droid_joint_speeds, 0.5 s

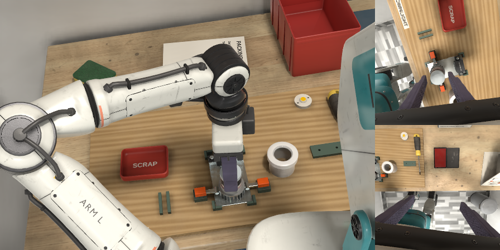R joints 135 40 -84 100 -47 115 -109, 326 -180 263, 0 0 -100, 0 -100 0, 128. L joints 146 44 -125 122 127 -80 154, 343 192 91, 0 0 -100, 100 3 0, 60. Torso joints 280. Camera -187 160 871, 63 12 -77, 5 -99 -11

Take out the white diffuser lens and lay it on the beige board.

[0.00, 0.00, 0.00, 0.00, 0.00, 0.00, 0.00, 0.00, 0.00, 0.00, 0.00, 0.00, 0.00, 0.00, 0.00, 0.81, 0.000]
